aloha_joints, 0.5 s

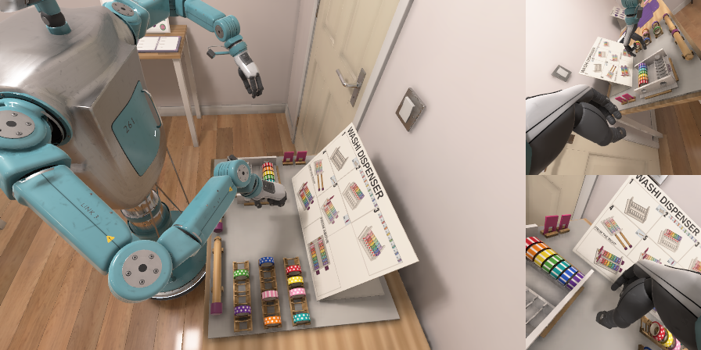R joints 63 38 -80 106 30 -66 70, 505 -114 90, -1 8 -100, 99 12 0, 31, tips 15 15 124, 15 79 125, 6 43 74. L joints 67 84 -70 125 81 -42 -9, 430 293 215, 17 2 -99, -66 75 -10, 16, tips 16 -31 124, 24 -62 125, 6 -62 125. Torso joints 347. Base. Camera 470 -543 760, 1 63 -78, 100 2 4
[1.173, 1.461, -1.220, 2.183, 1.409, -0.733, -0.154, 0.17, 0.016, -0.031, 0.124, 0.024, -0.062, 0.125, 0.006, -0.062, 0.125, 1.100, 0.657, -1.405, 1.852, 0.525, -1.159, 1.217, 0.33, 0.015, 0.015, 0.124, 0.015, 0.079, 0.125, 0.006, 0.043, 0.074, 0.347, 0.000, 0.000, 0.000]

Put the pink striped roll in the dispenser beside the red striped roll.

[1.174, 1.461, -1.219, 2.183, 1.409, -0.734, -0.154, 0.17, 0.015, -0.031, 0.124, 0.024, -0.063, 0.125, 0.006, -0.062, 0.126, 1.071, 1.001, -1.361, 1.860, 0.716, -0.869, 0.995, 0.33, 0.015, 0.015, 0.124, 0.015, 0.079, 0.125, 0.006, 0.043, 0.074, 0.347, 0.000, 0.000, 0.000]
